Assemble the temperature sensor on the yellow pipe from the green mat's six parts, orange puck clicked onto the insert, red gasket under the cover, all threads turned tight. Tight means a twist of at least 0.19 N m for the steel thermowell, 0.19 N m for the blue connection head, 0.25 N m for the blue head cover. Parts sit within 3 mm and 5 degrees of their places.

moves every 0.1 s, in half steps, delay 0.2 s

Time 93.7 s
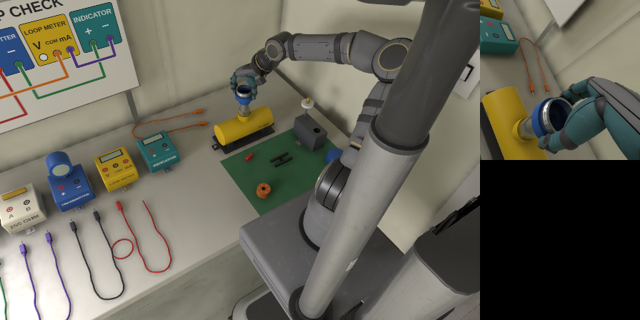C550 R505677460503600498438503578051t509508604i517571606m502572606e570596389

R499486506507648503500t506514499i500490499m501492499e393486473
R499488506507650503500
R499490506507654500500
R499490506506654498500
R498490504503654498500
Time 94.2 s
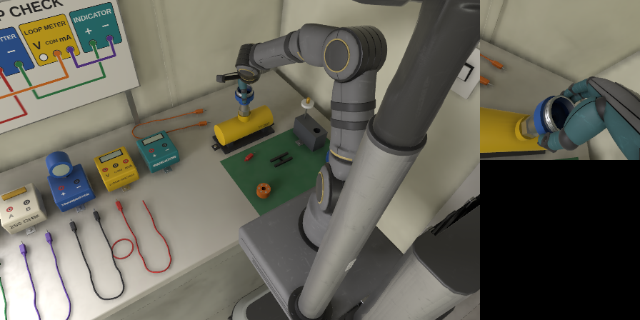C550 R505677460499600498531502595051t513507604i518571606m503571606e547592385

R500490503502654496500
R500490503502654496500e425600571
R501490502502654496500
R501492502500644497500t502509500i499495500m501497499
R502492499500622497500t501501500i500499500m500499500
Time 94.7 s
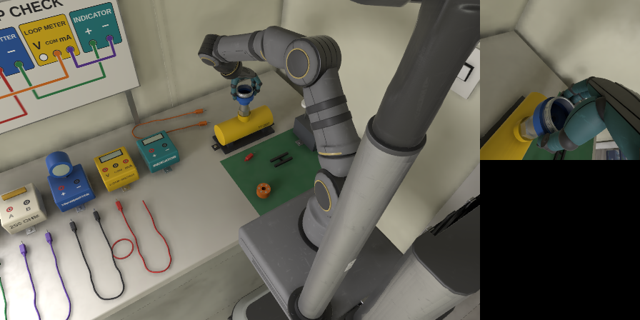C550 R505677461499600499598501521051t512507604i518570606m502571606e532608398

R502492499500578497500t501499500i500501500m500501500
R502492499500520497500t501498500i500501500m500501500
R499494498500462497500t501498500i500501500m500501500
R497496500500410500500t501498500i500502500m500502500e532418465
R497498500500376500500t501495500i500506500m500507499
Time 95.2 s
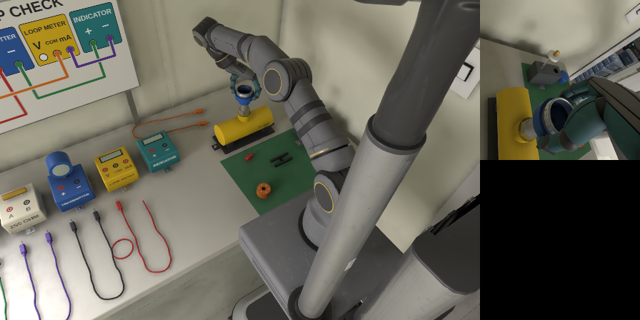C550 R505676461500600500596500472056t512505604i518573606m502573606e527619403

R497498500500356500500i500507500m501507499
R498498497502348499500i500504499m501504499
R499498496502346499500t500499500m501500500e577406428
R499498496500348500500i500499500
R500500493500348500500
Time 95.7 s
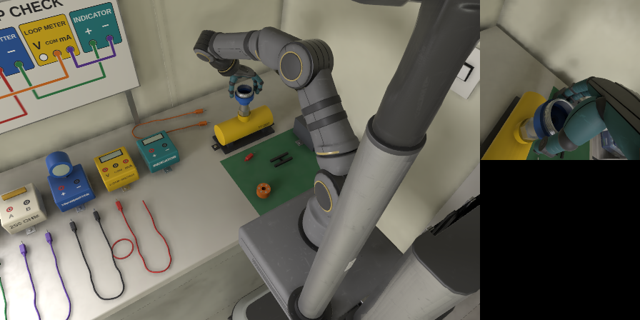C550 R505676461500600500578500562067t513500604i518579605m503580605e538599392

R498500494500350500500
R500500493500352500500
R501502494500358500500e585488488
R503502498501362502500
R502500503502366503500
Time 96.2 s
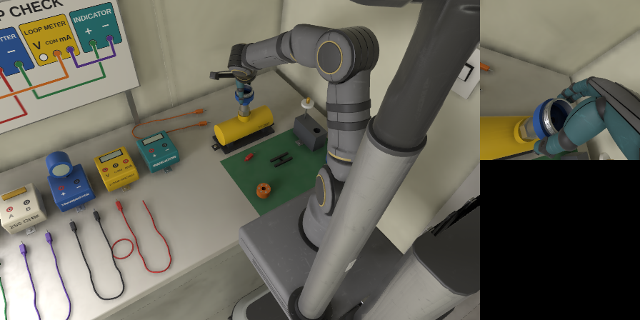C550 R504676460501600499497501600066t513500604i518579605m504579605e552589381

R502494506501362504500
R503486508502358506500
R506482508500352507500
R509486509499350508500
R509494506497348507500
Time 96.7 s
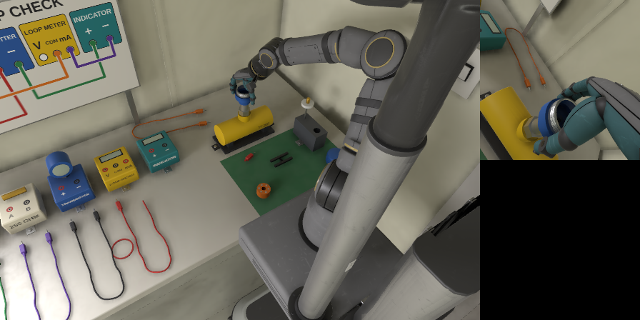C550 R504676459503600500412503547066t513500604i518579605m504579605e581608396

R507500503496348505500
R506502501497346502500
R503504498496348501500t500503500i500498500m500498500
R500502497494366499500t500506500i500496500m500495500
R500502497494392499500i500496500
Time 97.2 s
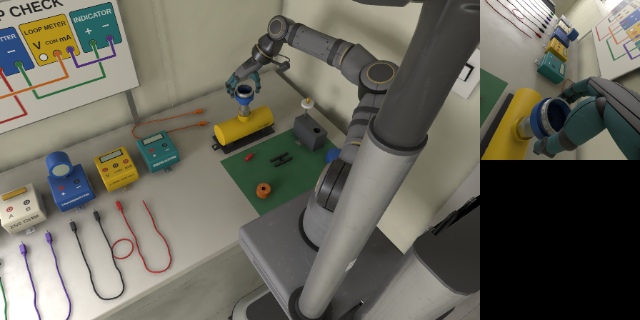C550 R505675460501600503409502458066t513500604i518579605m504579605e572631412

R502500496494430499500t500506500i500496500m500495500
R502502496t500505500i500496500m500495500
Rt500505500i500495500m500500499
Rt500503500i500499500m500499500
Rt500509500i500496500m500498500
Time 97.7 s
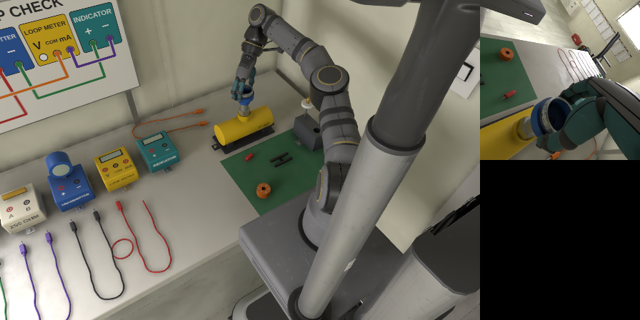C550 R505675460499600500448500414054t513506604i518574605m503573605e553635415

Rt500515499i500492500m500495500
Rt501516499i500491500
R502500499500502500500t501517498i500490499m500494499
R500500497500520500500
R500500497500546500500e573496499
R499500498500584500500i500491500
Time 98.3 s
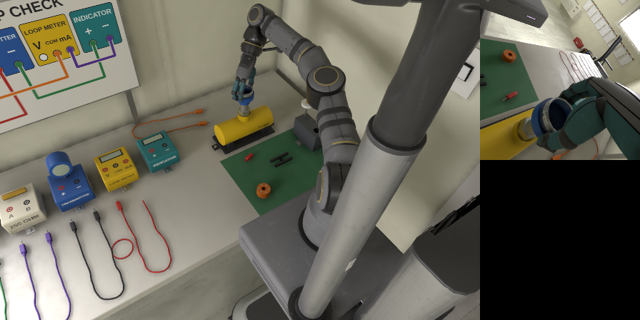C550 R505676460500600500445500416052t512508604i518572605m503572605e553635415

R499500498500616500500
R499498498501638502500e652458455
R498500497500650503500
R496500498500652503500
R496500498499654506500
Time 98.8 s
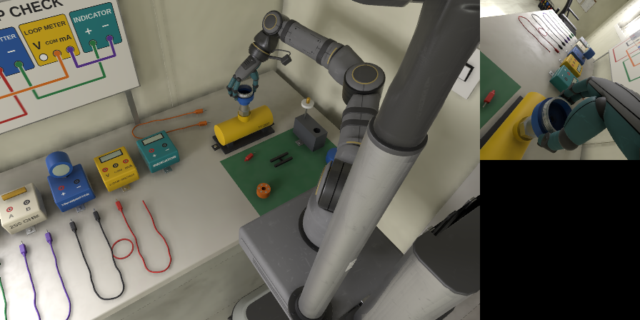C550 R505676460502600501402502482052t512508604i518572605m503573605e578629410

R496502498501654504500
R496504498500652503500
R496506498500648503500
R497504500500644503500e320368395
R500498503502644503500t505517499i499491500
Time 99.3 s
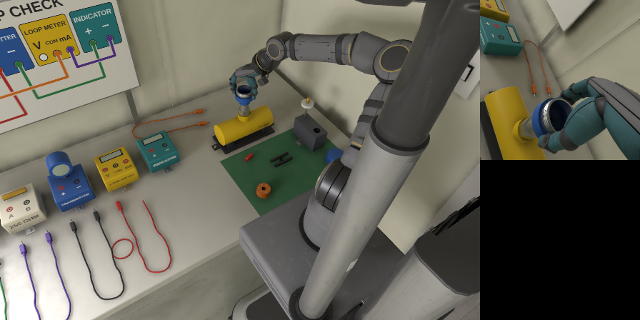C550 R504677459502600498434503575052t510508604i518572605m503573605e574600392

R500488507505646504500
R501486509506648501500
R501486509506652498500t502512499i499489500m501492500e419520521
R503488508505654497500e428540547
R502490506505654497500t499514498i499490499m501494499e427558562
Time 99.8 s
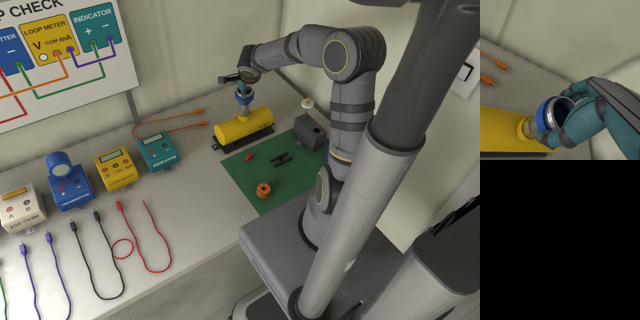C550 R504677460499600498516503599050t515510605i518572606m503573605e547591383

R502490503503654498500e424572566
R504490502502654496500e424588569
R504492499500638497500
R503492498500616497500
R504492495500592497500
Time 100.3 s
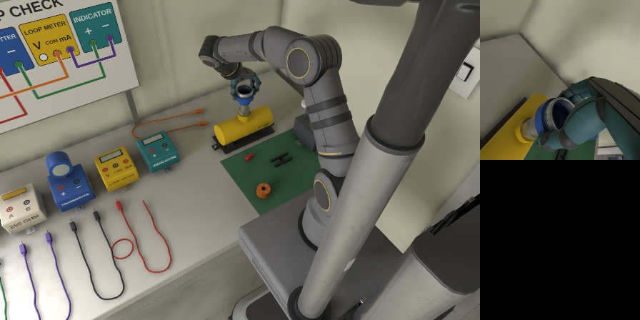C550 R505677461499600500596501528051t513508605i519571605m503572606e534604396

R502492496500576497500
R504490495499568498500
R502490496499566498500
R504490495499552498500
R501492494499534498500
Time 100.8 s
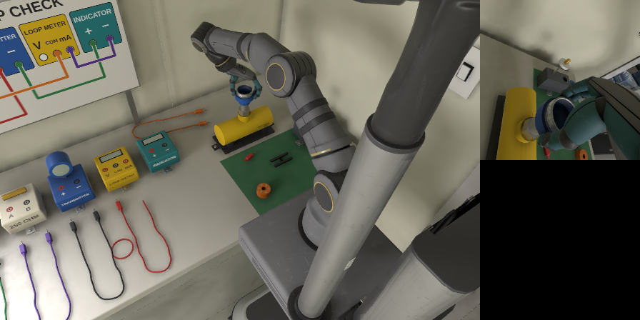C550 R505677461500600500598500481051t511509604i520571605m504573606e527618403

Rt505515499m499493499
R501490494
hold
hold
Rt504511499i498494500m500495499
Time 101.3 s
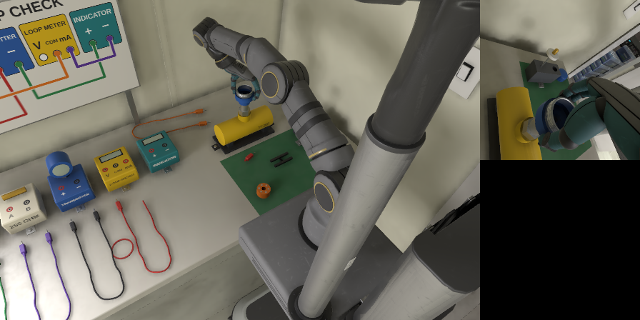C550 R505677461500600500594500467051t511509605i520571605m504573606e526623404

Rt501503500i499498500m500498500
R501492494t500499500i500501500m500501500
Rt500499500i500501500m500501500
Rt499499500i500502500m500502500
Rt499498500i500502500m500503500
Rt500493500i500506500m500506500
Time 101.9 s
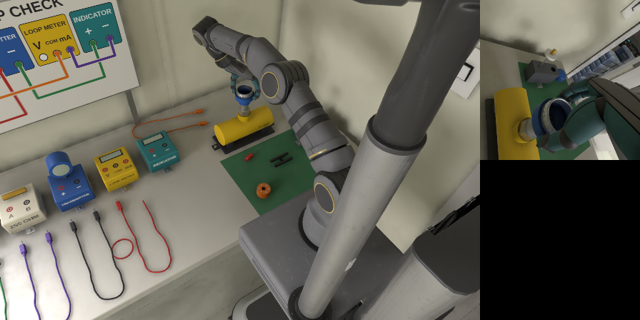C550 R505676461500600500594500467057t512505605i520574606m504576606e526622404

Rt500493500i499506500
Rt501495500i498504500
hold
R500494500
R500474500
R503448500500496500500t501502500i500498500m500498500
